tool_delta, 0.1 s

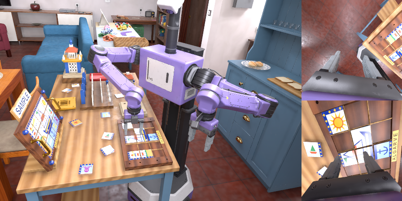R -47 675 900, 0 100 0, 99 0 16, 67. L 229 541 671, 0 100 0, -69 0 73, 67. Base. Camera 733, 3 48 88, 100 -6 0

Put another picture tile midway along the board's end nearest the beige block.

R518435501500500512500 L500500500500500500500 B500500500
